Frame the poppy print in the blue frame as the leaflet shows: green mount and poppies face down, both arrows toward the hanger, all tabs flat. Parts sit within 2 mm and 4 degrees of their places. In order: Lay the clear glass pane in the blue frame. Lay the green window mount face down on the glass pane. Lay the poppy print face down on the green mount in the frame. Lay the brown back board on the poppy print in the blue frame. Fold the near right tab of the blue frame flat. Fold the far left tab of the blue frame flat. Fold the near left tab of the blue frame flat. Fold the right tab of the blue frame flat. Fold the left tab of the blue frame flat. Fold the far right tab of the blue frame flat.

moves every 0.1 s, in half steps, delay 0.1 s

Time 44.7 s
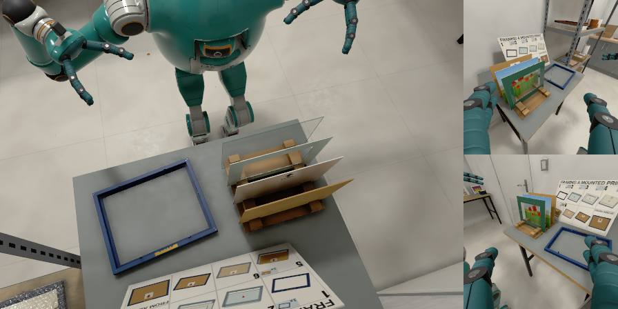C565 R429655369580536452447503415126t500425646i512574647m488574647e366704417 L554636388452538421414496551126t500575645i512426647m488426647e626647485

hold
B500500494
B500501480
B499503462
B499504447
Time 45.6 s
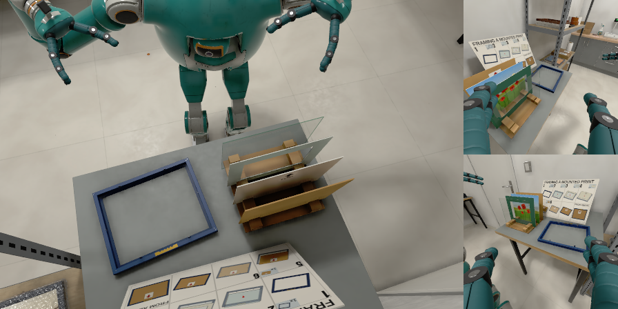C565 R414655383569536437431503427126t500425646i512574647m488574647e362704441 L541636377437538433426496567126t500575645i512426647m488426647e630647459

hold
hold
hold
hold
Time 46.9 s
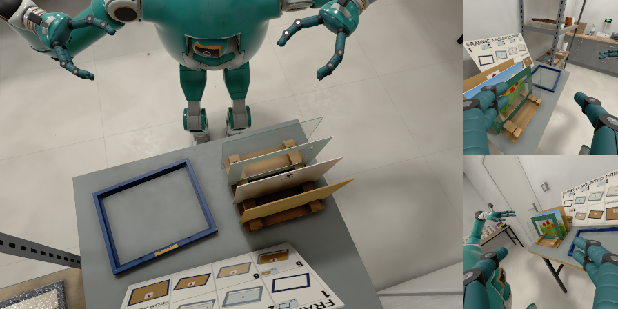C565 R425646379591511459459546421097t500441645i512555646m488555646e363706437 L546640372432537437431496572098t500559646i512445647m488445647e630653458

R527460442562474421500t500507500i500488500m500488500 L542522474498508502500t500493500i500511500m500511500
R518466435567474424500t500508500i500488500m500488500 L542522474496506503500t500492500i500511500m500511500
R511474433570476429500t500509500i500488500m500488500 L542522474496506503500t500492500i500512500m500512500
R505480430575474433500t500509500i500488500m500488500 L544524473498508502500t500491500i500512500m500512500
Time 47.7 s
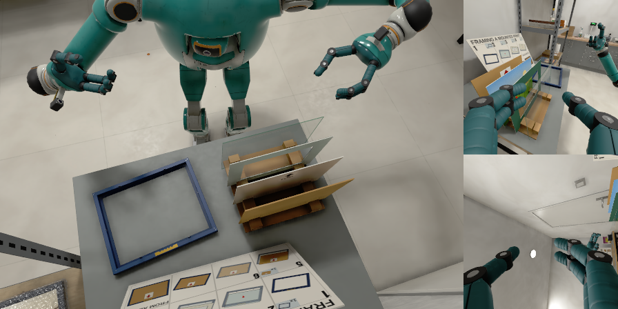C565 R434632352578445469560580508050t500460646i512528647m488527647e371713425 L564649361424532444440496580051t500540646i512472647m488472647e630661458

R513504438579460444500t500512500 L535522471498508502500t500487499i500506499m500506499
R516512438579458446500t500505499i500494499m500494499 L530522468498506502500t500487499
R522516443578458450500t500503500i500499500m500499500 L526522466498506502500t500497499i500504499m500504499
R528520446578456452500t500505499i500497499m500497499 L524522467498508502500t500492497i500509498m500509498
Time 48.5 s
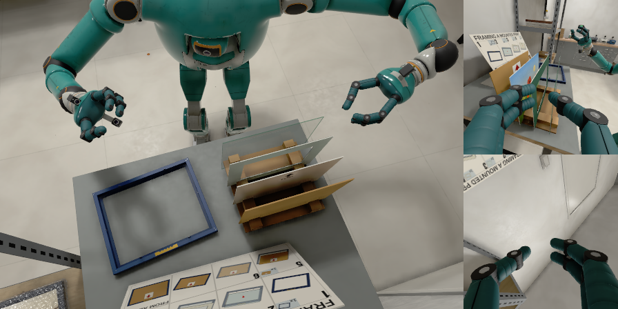C565 R445639327562448442539456581030t500476645i512523646m488523646e367703412 L577660347416527453450496586016t500518644i512484645m488484645e631662446

R554512483577448455500 L524520465496508501500t500494499i500506499m500506499e497508462
R557506491577446457500 L524524465496508503500t500501500i500500501m500500501e494526458
R559498501575444457500 L524522465498506502500t500497499i500502499m500502499e491536455
R557488511575444457500 L522522465498506502500t500503502i500496501m500496501e489536453
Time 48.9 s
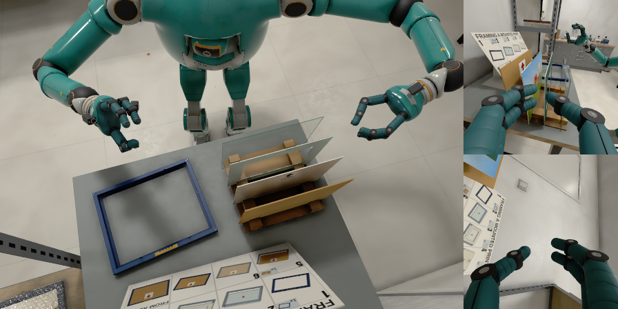C565 R456641324570459441495415553031t500476645i512524646m488523646e365696405 L582664341413525457455497589012t500516644i512487646m488487646e630664439

R555478522575444457500 L522524465498508502500e488528449
R553464531573442457500 L519524464498508502500
R548456536572442460500 L517522462498506502500
R535456534559452466500 L513520461498506502500
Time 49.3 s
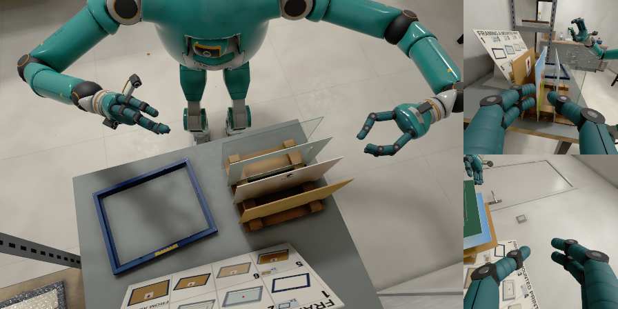C565 R468636328581465452456410491031t500476645i512524646m488523646e364683397 L586669333410523462460497592018t500519646i512484646m488484646e627671428

R524464528544464475500 L510524459498506502500i500499500m500499500
R513480516524478487500 L508522458496508501500
R505492507 L506522458498508500500
R500498502502498500500 L505522460498506502500
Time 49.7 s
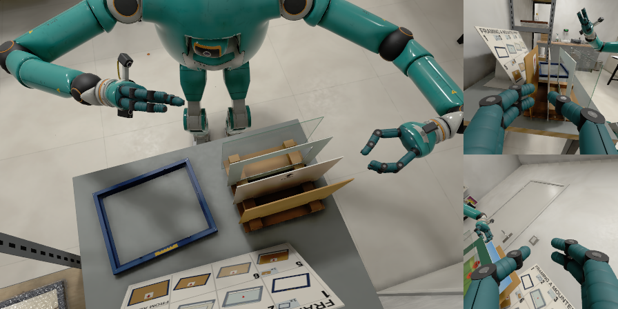C565 R474629334586465463450429450031t500476645i512524646m488523646e362668394 L589674325408520466465498594019t500519646i512483646m488483646e623675415

L503520463498506502500
L503514473
L502508481500502500500
L502506491
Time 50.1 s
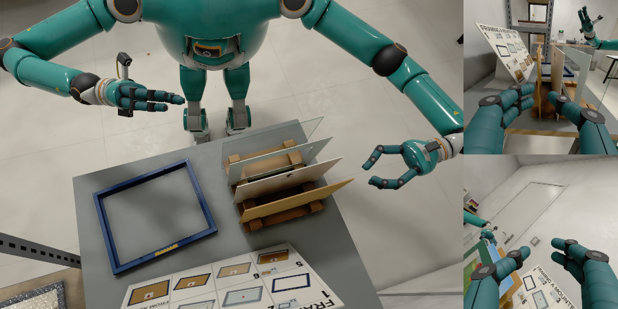C565 R474629334586465464450430449031t500476645i512524646m488523646e361667394 L589678317406519471470499595019t500519646i512482646m488482646e617676403

hold
L500500500
hold
hold
R505502493504502499500
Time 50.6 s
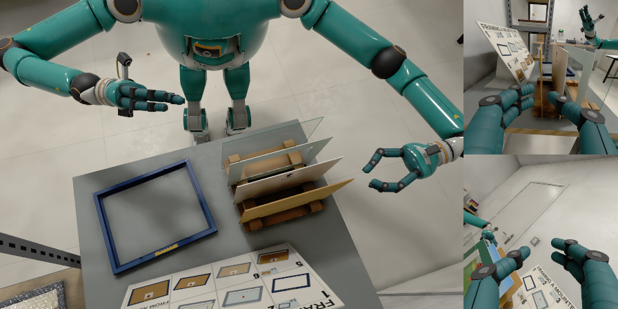C565 R474629334586465464450430449031t500476645i512524646m488523646e361667394 L590678316406519471470499595019t500519646i512482646m488482646e616676402

R509506482511506502500
R516512468519508504500
R521516461526510507500
R527518460532510510500
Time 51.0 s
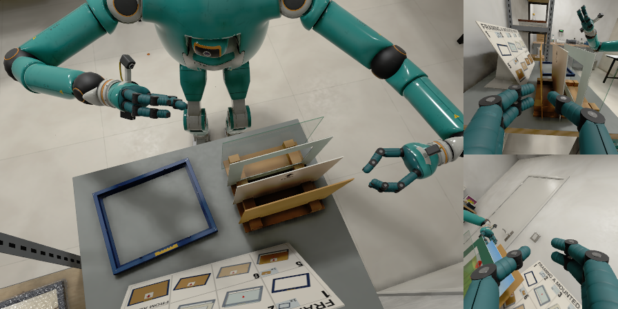C565 R476630331586469458449433446031t500476645i512524646m488523646e365675391 L590678316406519471470499595019t500519646i512482646m488482646e616676402

R534520463535510512500
R539520472535506512500
R541520482535502514500
R543518490534498516500
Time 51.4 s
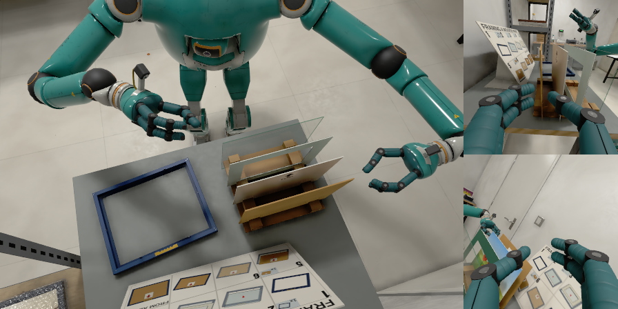C565 R483635323584487448451444433031t500476645i512524646m488523646e377684380 L590678316406519471470499595019t500519646i512482646m488482646e616676402

R546516497534494518500
R547514503532492518500
R546510507530490519500
R545510512530488519500
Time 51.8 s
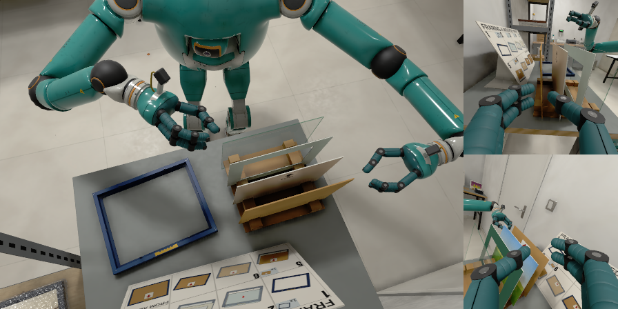C565 R493639322586511451459457420031t500476645i512524646m488523646e384675371 L590678316406519471470499595019t500519646i512482646m488482646e616676402

R544508516529486521500
R542508518527484521500
R543506520527482521500
R541508521525480522500
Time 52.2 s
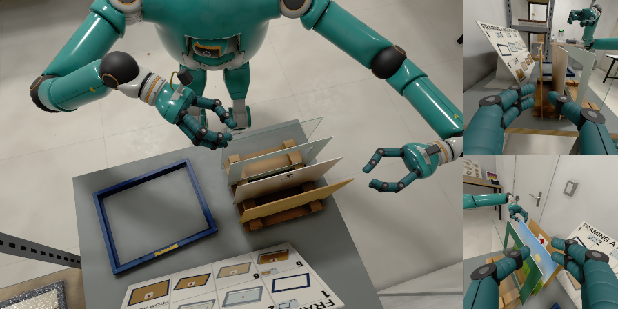C565 R502641325587533464474470408031t500476645i512524646m488523646e393666364 L590678316406519471470499595019t500519646i512482646m488482646e616676402

R539508521523480524500
R536510519521480524500
R534512518519478523500
R534516516519478523500
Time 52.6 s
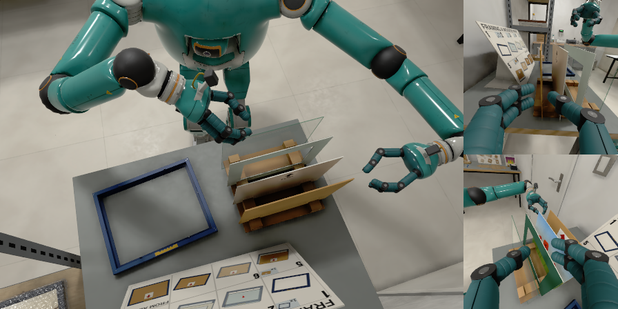C565 R511644330583553484492483402031t500476645i512524646m488523646e405658358 L590678316406519471470499595019t500519646i512482646m488482646e616676402

R534520516517478525500
R533524514515476526500
R533528512515476526500
R530530508513478524500
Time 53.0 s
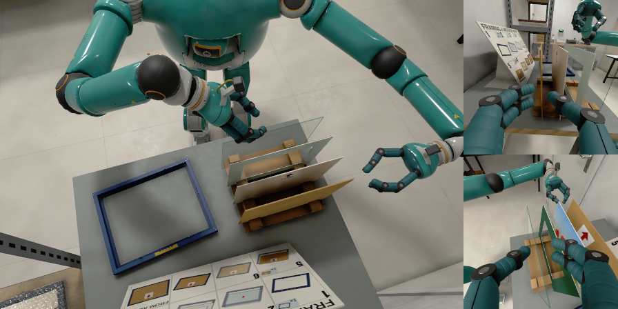C565 R518648335573568505511496401031t500476645i512524646m488523646e418652355 L590678316406519471470499595019t500519646i512482646m488482646e616676402

R527530505510480522500
R521524504507484517500
R515514503506490511500
R506506501503496506500
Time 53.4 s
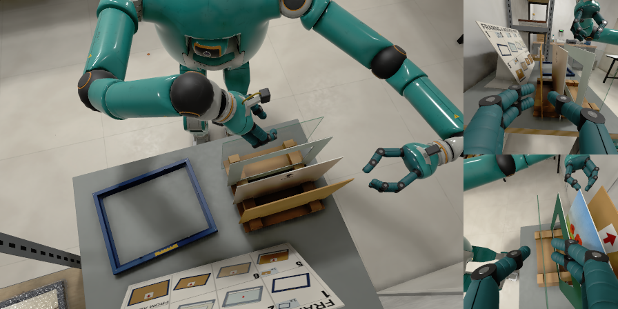C565 R523655337559578521525507404031t500476645i512524646m488523646e432648354 L590678316406519471470499595019t500519646i512482646m488482646e616676402

hold
hold
hold
R502512498498500500500t500504500i500496500m500496500
R504524499498500498500
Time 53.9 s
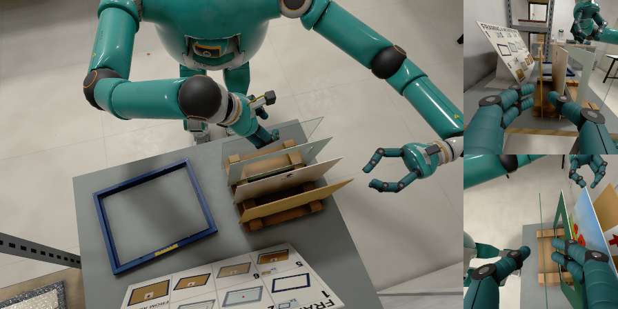C565 R524656337557579524527509404031t500476645i512524646m488523646e434647354 L590678316406519471470499595019t500519646i512482646m488482646e616676402

R511534502498500498500t500504500
R517538505498500498500t500504500i500496500m500496500
R522538508t500504500i500496500m500496500
R522532508t500504500m500496500
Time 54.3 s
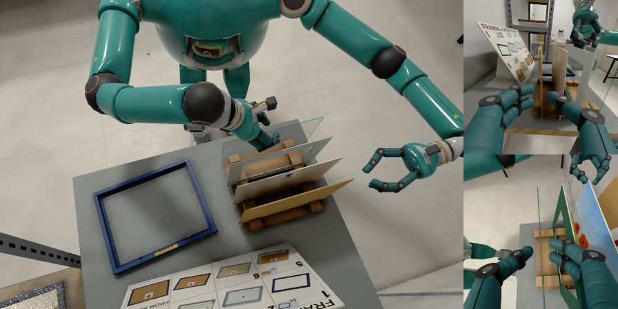C565 R526662337557579522527507404022t500481645i512519646m488519646e434652354 L590678316406519471470499595019t500519646i512482646m488482646e616676402

R515520505t500504500i500496500m500496500
Rt500504500i500496500m500496500
R500500500t500504500i500496500m500496500
Rt500504500i500496500m500496500
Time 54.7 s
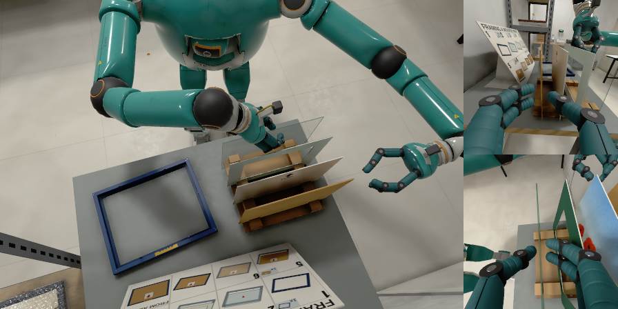C565 R529667338557579522527507404012t500486645i512515646m488514646e435654354 L590678316406519471470499595019t500519646i512482646m488482646e616676402

Rt500504500i500496500m500496500
Rt500504500i500496500m500496500
Rt500504500i500496500m500496500
Rt500499500i500496500m500496500
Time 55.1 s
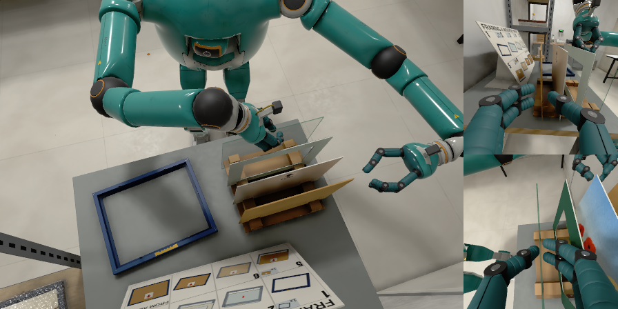C565 R529667338557579522527507404003t500490645i512510646m488510646e435654354 L590678316406519471470499595019t500519646i512482646m488482646e616676402

Ri500496500m500496500
Rt500501500i500501500m500501500
Rt500511496i500495498m500495498
Rt500519490i500489494m500489494
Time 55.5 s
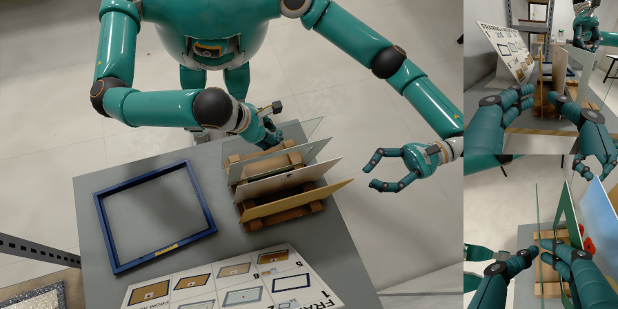C565 R529667338557579522527507404001t500489646i512507646m488507647e435654354 L590678316406519471470499595019t500519646i512482646m488482646e616676402

Rt500523487i500484491m500483491
R500492498t500521488i500484492
R500482498
R500462498
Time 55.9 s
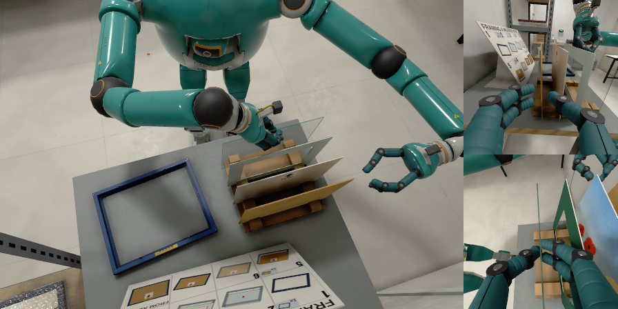C565 R529667338557579522527507404000t500493644i512506645m488506646e435654354 L590678316406519471470499595019t500519646i512482646m488482646e616676402

R494450499498500498500
R469458500491502498500
R443470501485502495500
R415484502478502494500e403508506
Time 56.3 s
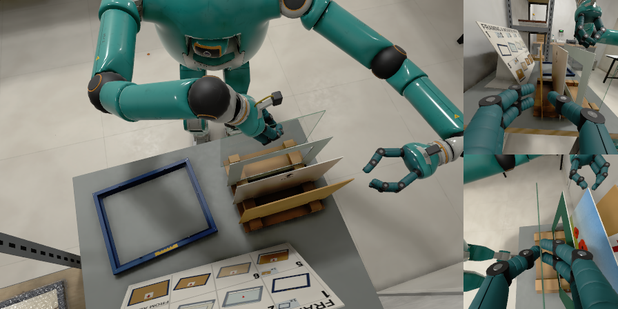C565 R527658338558579520527504404000t500493644i512506645m488506646e434650354 L590678316406519471470499595019t500519646i512482646m488482646e616676402

R397496506474504493500e383516515
R390500509472504491500e376522524
R390502509472504491500
R392502509472502491500
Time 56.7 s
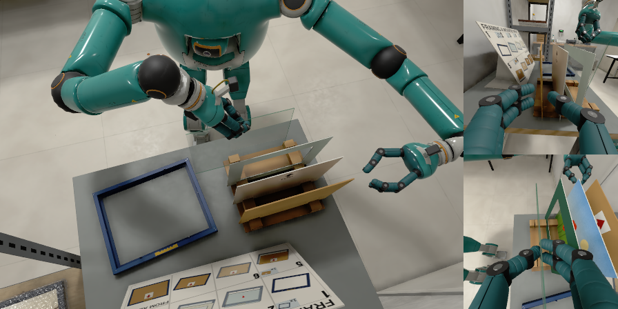C565 R506656338563577503524485404000t500493644i512507646m488506646e411653357 L590678316406519471470499595019t500519646i512482646m488482646e616676402

R392502509472502491500
R392502509472504493500
R391502507472504493500
R397502504472502491500
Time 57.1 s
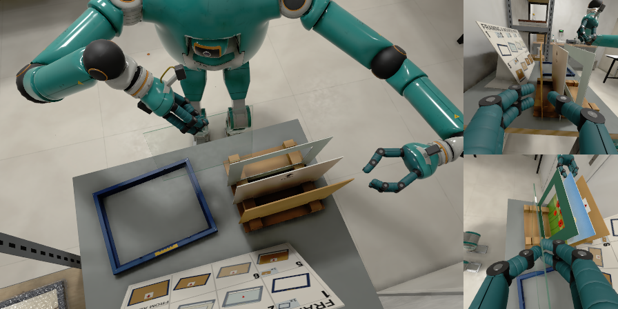C565 R483657339568572485519463409000t500493644i512507646m488506646e385659368 L590678316406519471470499595019t500519646i512482646m488482646e616676402

R404504498471502489500
R421508483469502490500
R440514465467500488500t500519489i500482491e454534568
R459518447467498486500e475548548
